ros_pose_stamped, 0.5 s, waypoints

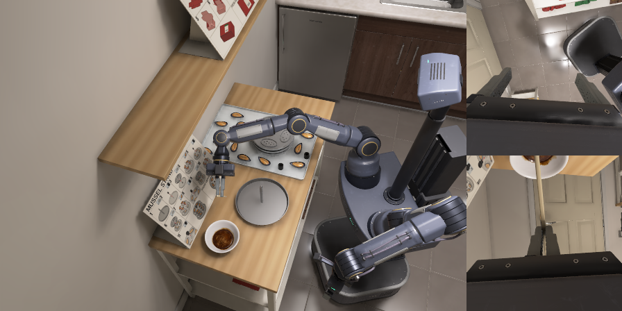R 719 -59 242, 22 85 -48, -97 25 0, 5. L 377 344 181, 6 -6 -100, -70 -71 0, 110. Base. Camera 664 682 1503, -2 -59 -81, -98 16 -10
right_pose: {position: {x: 0.7190, y: -0.0587, z: 0.2423}, orientation: {x: -0.528, y: 0.678, z: 0.312, w: 0.405}}
right_gripper: {position: 0.0053}
left_pose: {position: {x: 0.3769, y: 0.3436, z: 0.1806}, orientation: {x: 0.925, y: -0.378, z: 0.041, w: 0.016}}
left_gripper: {position: 0.1100}
base: {forward: 0.0000, left: 0.0000, turn_left: 0.000}

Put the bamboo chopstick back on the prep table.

right_pose: {position: {x: 0.6329, y: -0.2376, z: 0.1978}, orientation: {x: -0.686, y: 0.632, z: 0.264, w: 0.246}}
right_gripper: {position: 0.0000}
left_pose: {position: {x: 0.3767, y: 0.3431, z: 0.1809}, orientation: {x: 0.925, y: -0.378, z: 0.041, w: 0.016}}
base: {forward: -0.0001, left: 0.0001, turn_left: 0.000}
